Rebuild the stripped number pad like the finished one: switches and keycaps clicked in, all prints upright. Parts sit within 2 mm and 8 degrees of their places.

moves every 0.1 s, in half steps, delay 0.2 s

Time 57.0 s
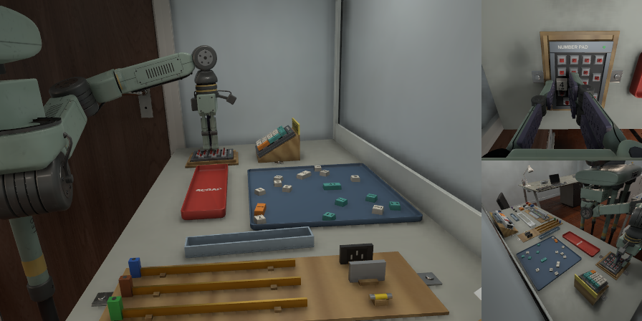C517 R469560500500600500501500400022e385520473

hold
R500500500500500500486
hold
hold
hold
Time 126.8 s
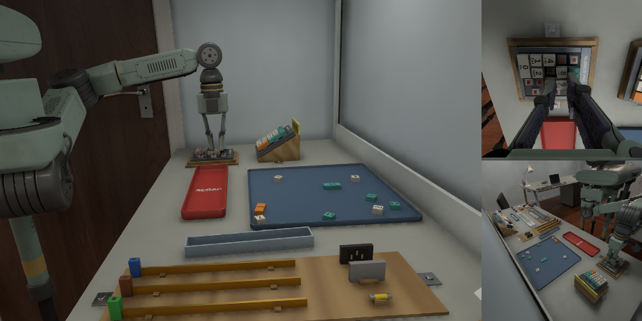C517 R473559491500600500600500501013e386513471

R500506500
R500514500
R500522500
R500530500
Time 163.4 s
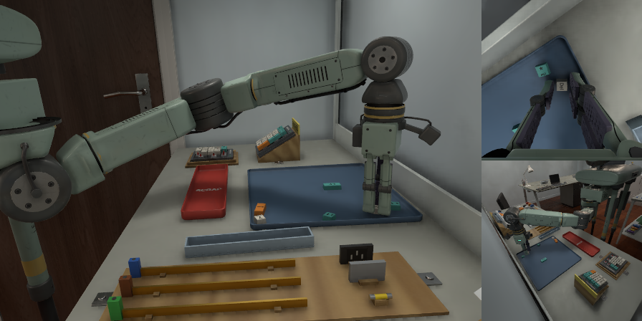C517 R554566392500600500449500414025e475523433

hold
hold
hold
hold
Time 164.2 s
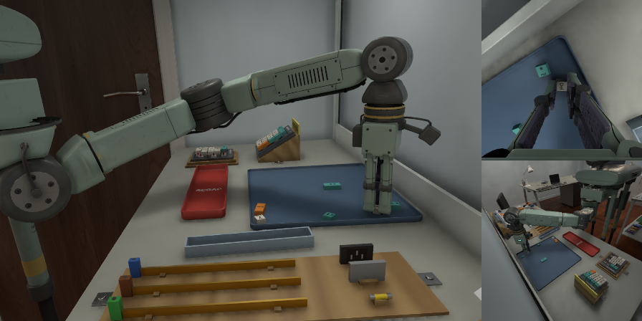C517 R553566392500600500449500414016e475523433

R493466505500496500500
R487468515500490500500
R469470535500478500500
R447472553500466500500
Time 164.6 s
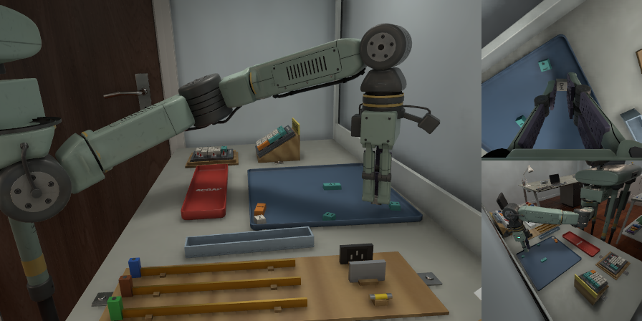C517 R552560393500600500451500413016e475521433

R434480568498458502500
R429490574498456502500
R427496576500454502500
R425498575500452502500
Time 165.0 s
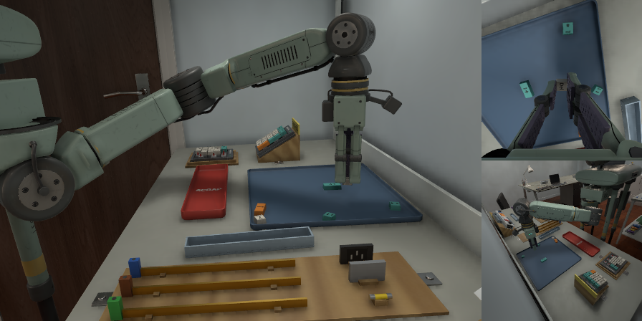C517 R541555405501600500476500403016e465517444

R427500576500452502500
R427502576500452502500
R427500576500454502500
R427500576500452502500
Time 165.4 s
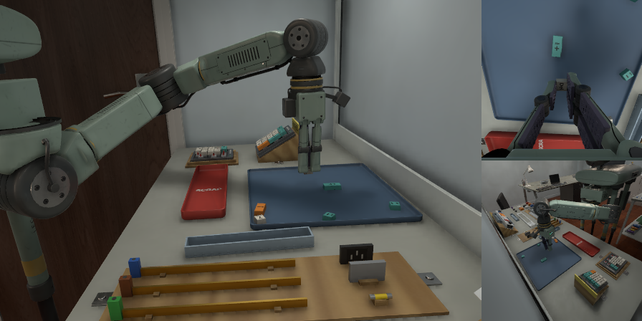C517 R525555422501600500512500401016e447515459

R427502576500452502500e415502534
R425500577500452502500
R427500576498454500500
R427500576500454500500
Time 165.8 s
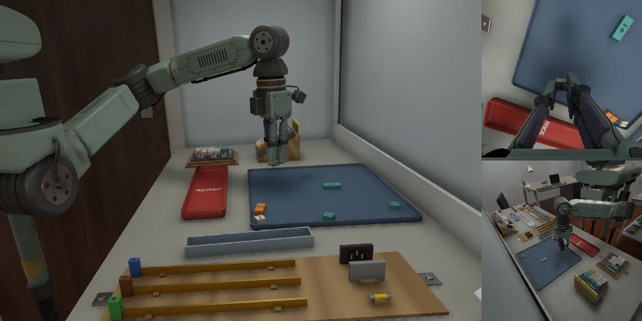C517 R508555439500600500547500412016e428514468

R427500576500454502500
R429500574500452502500
R429500574500452502500
R427500574500454502500
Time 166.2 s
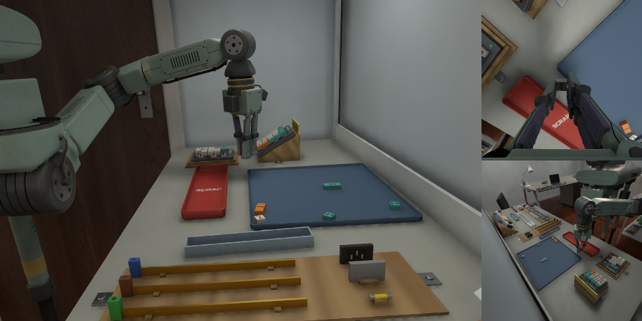C517 R492555456501600500575499434016e408514472

R427502576500454500500
R425502577502452500500
R429504574500456502500
R429506572500456502500
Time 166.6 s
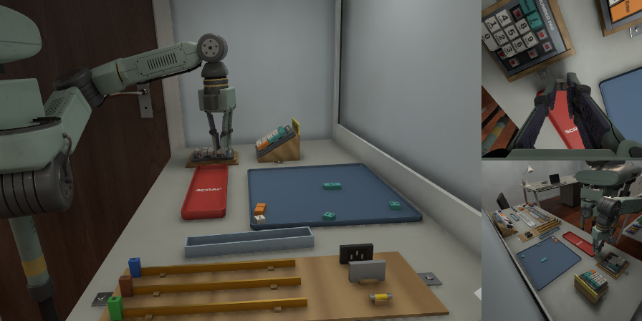C517 R476555473501600499594499465016e389514472

R440508561500464500500
R451508550502472500500
R469506531502484502500
R484504517500492502500
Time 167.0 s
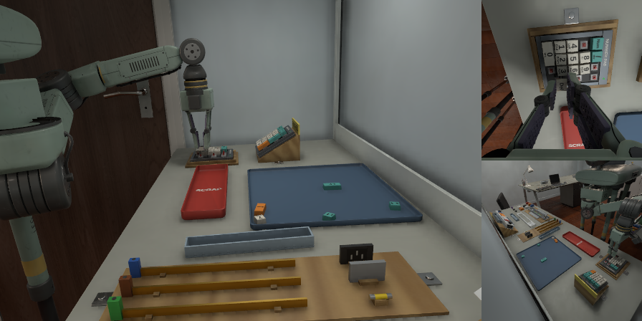C517 R462556487501600499600499495016e376515469

R495502506
hold
hold
R500504500
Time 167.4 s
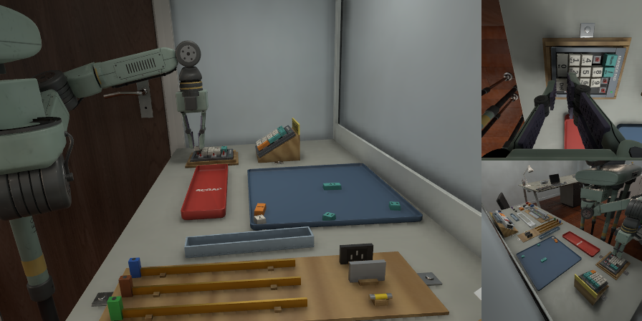C517 R459557491500600499600500501016e373515468

R500508502
R500512502
R500514500
R500510500
R500506500502500500510
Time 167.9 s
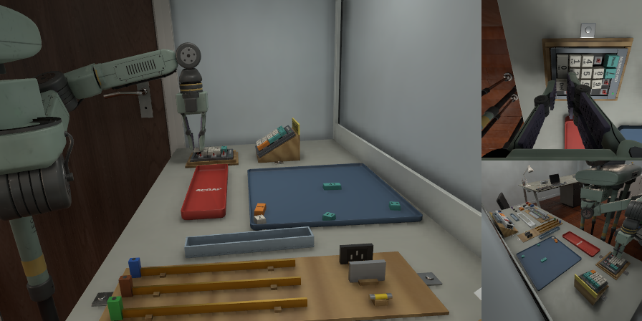C517 R459559491500600499600500501016e373516468

R500502500502500500507
hold
hold
hold
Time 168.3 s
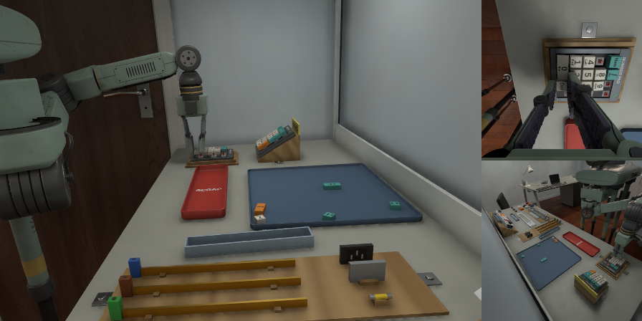C517 R459560491500600500600500501020e373516468

hold
R502498500
R502494498
R502494498
hold
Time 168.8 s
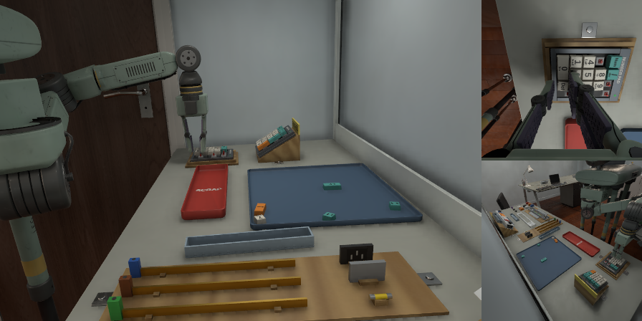C517 R459560491500600500600500501023e373516468

hold
R500500500500500500486
hold
hold
hold
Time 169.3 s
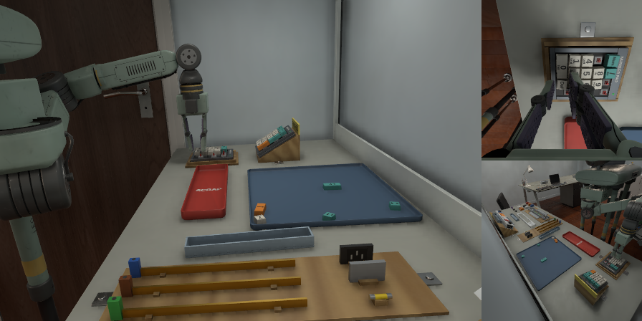C517 R459559491500600500600500501022e373515468

hold
hold
R500502500
R500510500
R500520500
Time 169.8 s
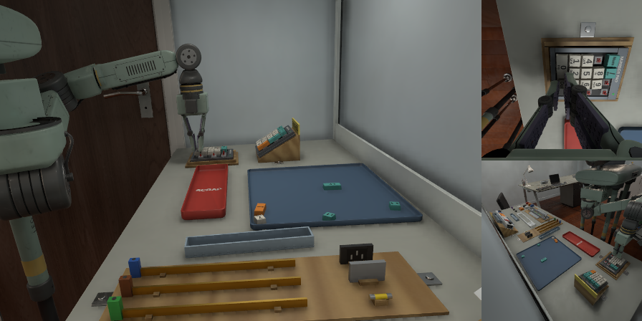C517 R459559491500600500600500501008e373515468

R500526500
R500534500498500500500e495524508
R500534500
hold
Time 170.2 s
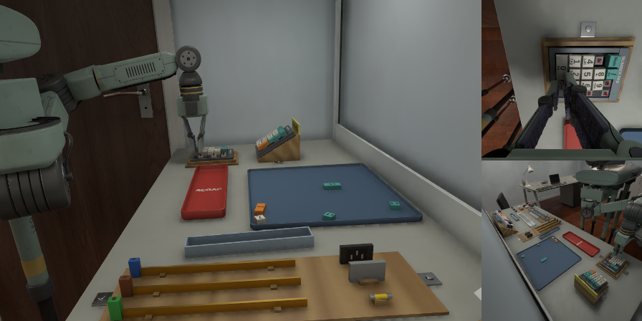C517 R459560491500600501600500501007e373516468

hold
R500512500
R502492498498502502500
R507482495500506502500
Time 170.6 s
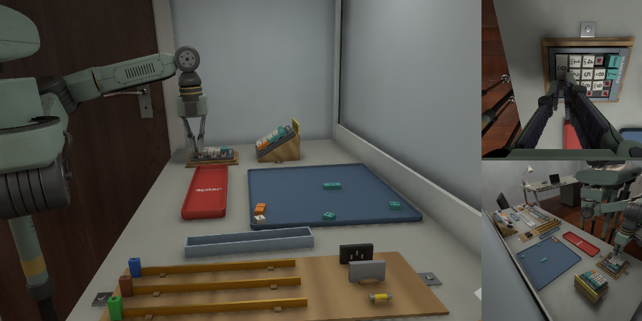C517 R459560491501600501600499501007e373517469

R515478485500514500515
R537484465500534500500
R557490447500554500500
R570492434500566500500
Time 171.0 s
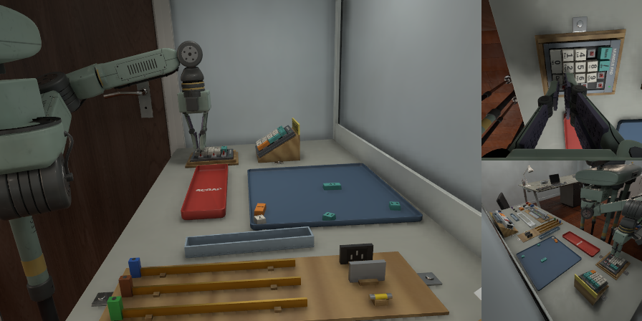C517 R462557488501600500600499492010e375516469

R577494429500572500500
R581498425500576500500
R581500423500578500500
R581500423500578500500
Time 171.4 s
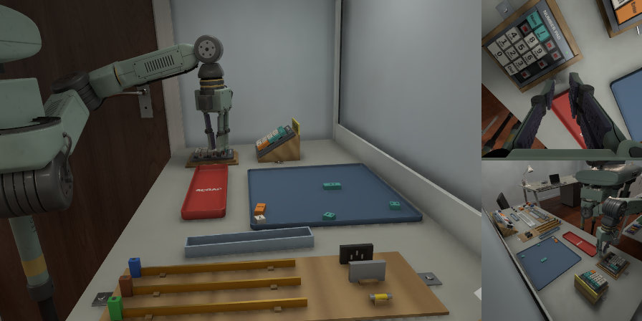C517 R477555474500600500583500444022e387516472

R579500425500576500500
R579502427500576500500
R579502427498574500500
R581500425498576500500
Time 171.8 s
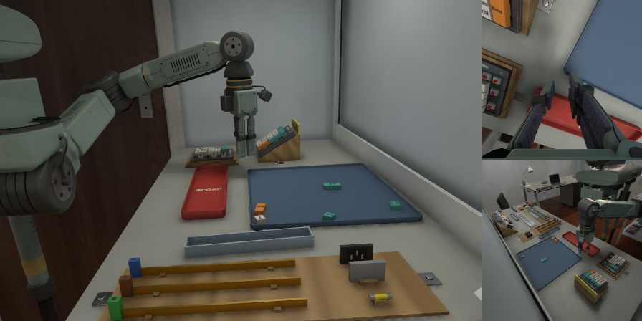C517 R495555456500600500537501407023e407518473

R579500425500576498500
R579500427500574498500e583486467
R579500425500576498500e584484459
R577498427500574498500
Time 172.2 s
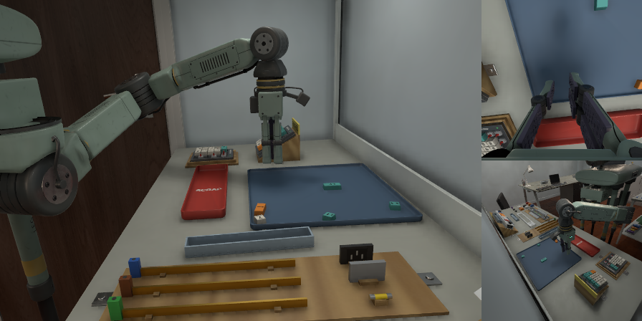C517 R512555440500600500480500402022e428519470

R581500425500576498500
R581500425500576498500
R581502425500576500500
R579502427500576500500
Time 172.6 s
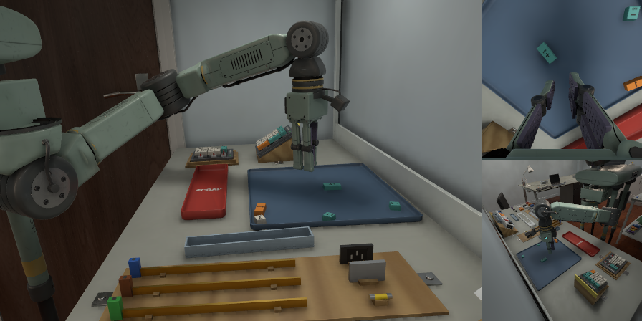C517 R530555423500600500430500429022e448518460

R579502425500576498500
R581508425500576498500
R577516429500570498500
R568520438500560498500
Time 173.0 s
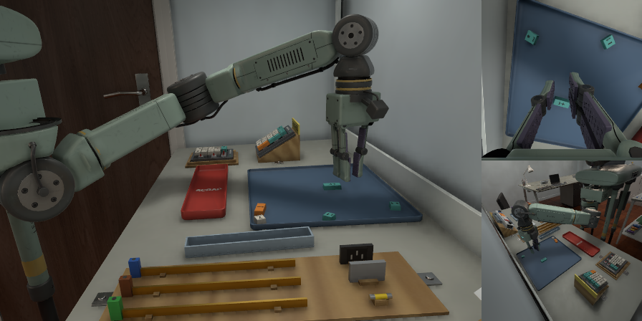C517 R547556406499600500402499479022e467520444

R553518453500544498500
R533514471500528498500
R517512488500514496500
hold
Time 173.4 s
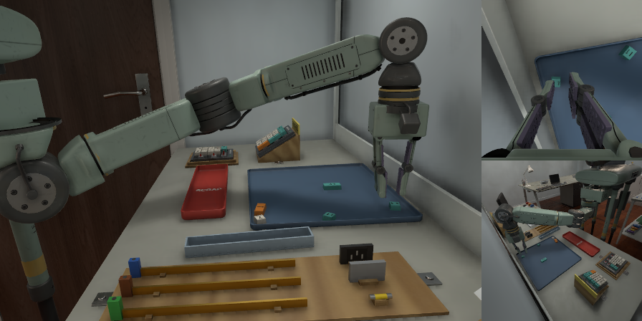C517 R560560393499600500402499520022e479523426

hold
hold
hold
R502508502500498500500
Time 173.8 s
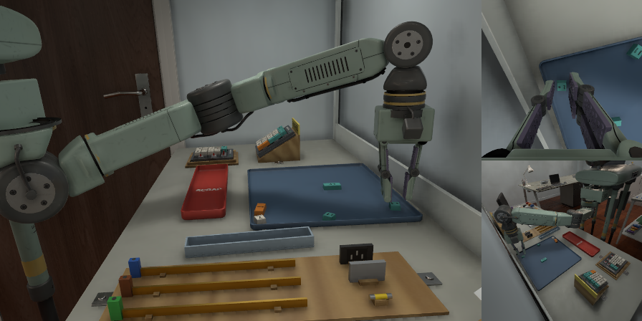C517 R562561392500600500403500524022e480523424

R502516502500496500500
R502522502
R500522500
R500514500
hold
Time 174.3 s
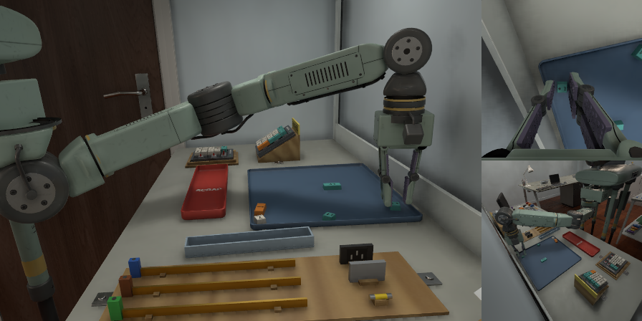C517 R562564393500600500402500522023e480525425

hold
R500500500500500500477
hold
hold
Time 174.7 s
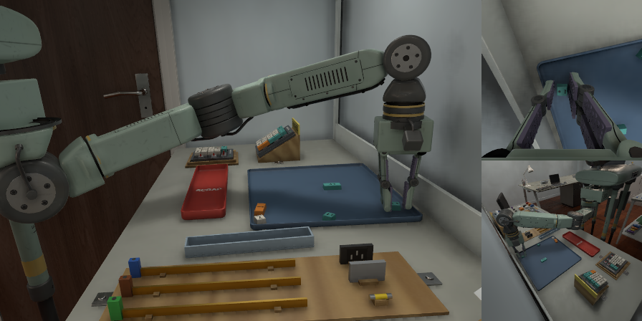C517 R562566393500600500402500522022e480526425

hold
hold
hold
hold
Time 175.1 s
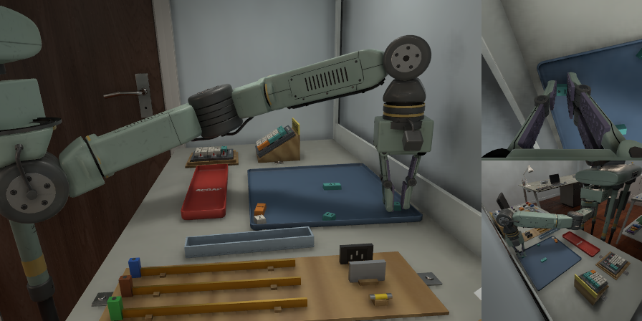C517 R562566393500600500402500522016e480526425

hold
R500488500
R500476502
R493468505
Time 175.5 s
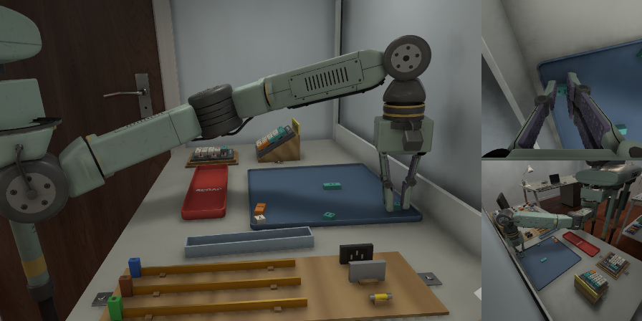C517 R562565393500600500402500522015e480526425

R483466512500498500500
R463468533500496502500
R443474551500496502500
R430482564500496500500
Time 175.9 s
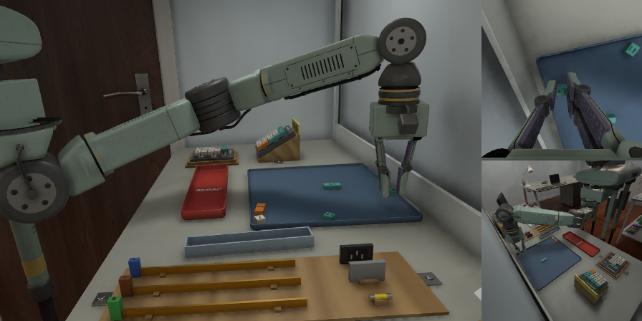C517 R559558395501600500402501521015e479523426

R421488569500494502500
R419494573498494502500e422484583
R417500577498494502500e415482579
R421502575500494502500e418490567
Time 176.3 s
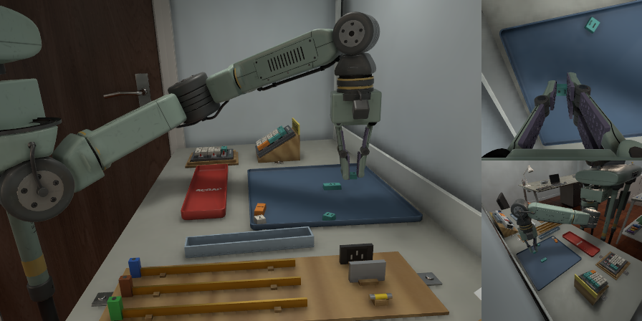C517 R544555409501600500401501517015e467520443

R421502577500494504500
R423500577500496502500
R423500577500496502500
R425502577500494502500
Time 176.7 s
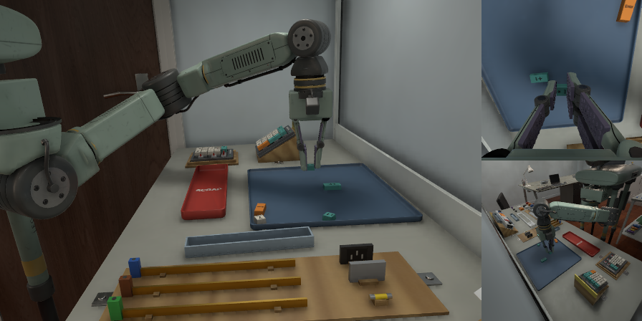C517 R527555426501600500401501513015e449518459

R426502580500494502500
R426500582500494502500e407484526
R428500582500494502500e408478518
R430500584500494502500
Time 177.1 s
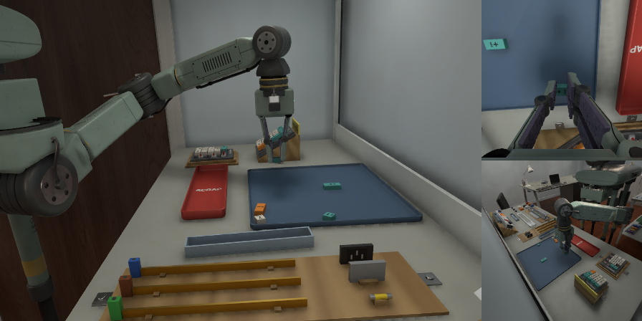C517 R510555443501600500400501509015e430520469

R434500584500494500500
R434502584500494500500
R436502585500496502500
R440504589500496502500e438494498
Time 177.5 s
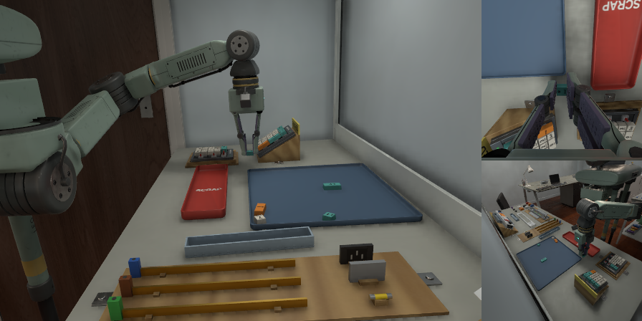C517 R495555462501600500400501504015e411518473

R444506585500494500500e440480493
R451506576502494500500e452488494
R462506563
R480508538
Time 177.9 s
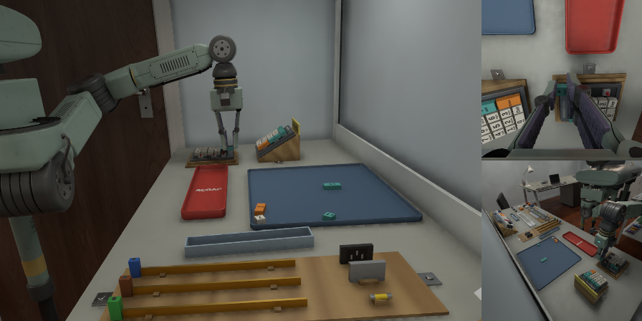C517 R482556481501600499400501501015e396518474

R490506519
R495502508
hold
hold
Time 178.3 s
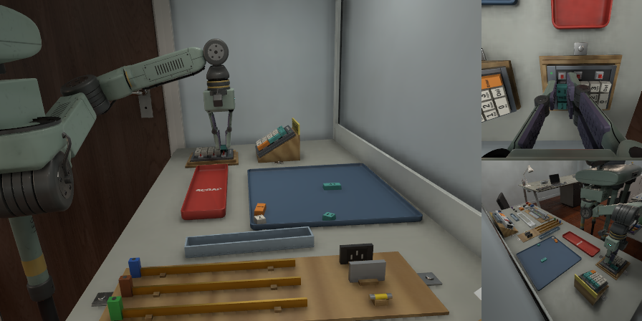C517 R478557489500600500400500500015e392519474

hold
R502502500500498500500
R502506500
R502512500
R500514500
R500512500
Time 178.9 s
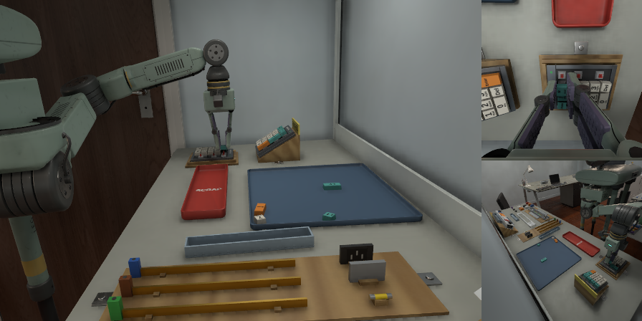C517 R478558489500600500400500499015e392519474

R500506500500500500510
R500502498500500500507
hold
hold
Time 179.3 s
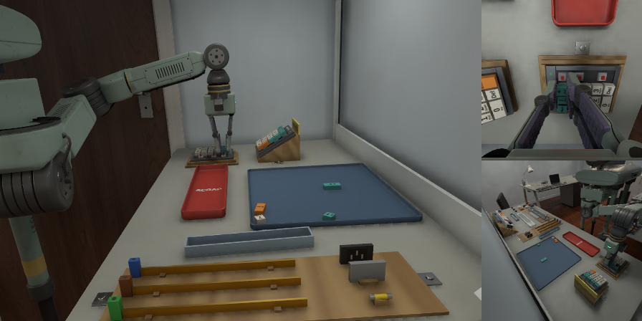C517 R478560489500600500400500499016e392520474

hold
hold
R500496504
R499494506
R501494510
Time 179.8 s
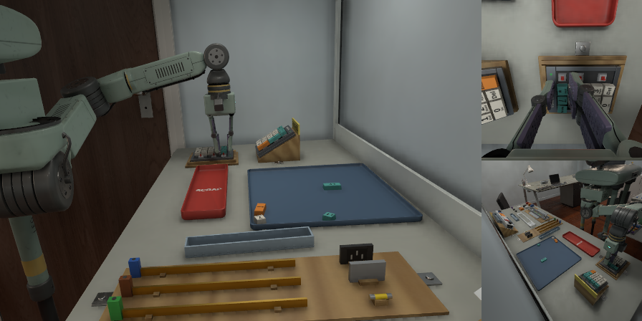C517 R478560489500600500400500499022e392520474

R501496512
hold
hold
R500500500500500500486
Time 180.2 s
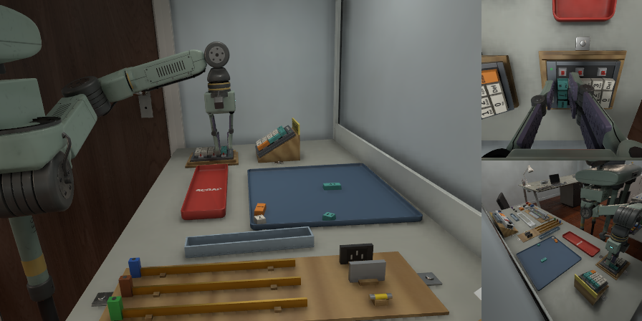C517 R479559491500600500400500499022e392520474

hold
hold
hold
R500502500
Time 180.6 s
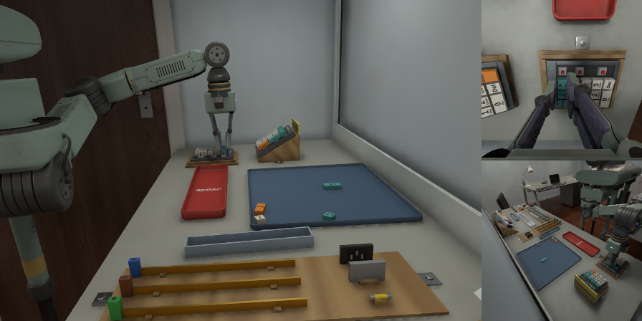C517 R479559491500600500400500499011e392520474

R500510500
R500520500
R500526500
R500532500
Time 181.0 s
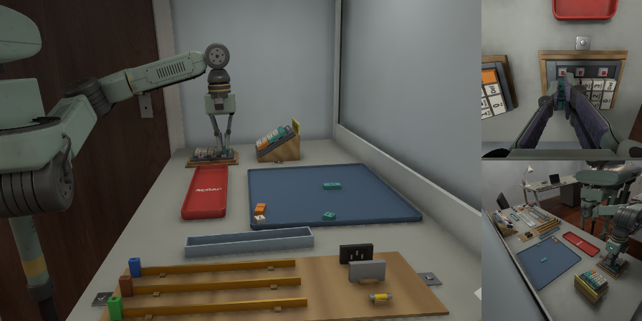C517 R479560491500600500400500499007e392520474

R500534500
hold
hold
R500510502
R500492500
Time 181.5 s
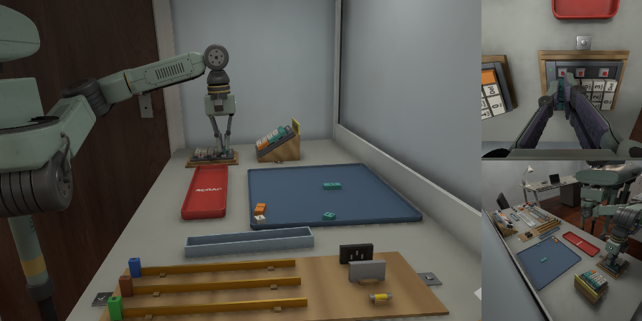C517 R479560491501600501400501499007e392521474

R503482492498504500500
R508478481500512500518
R520484454500526500500
R535488429500540500500
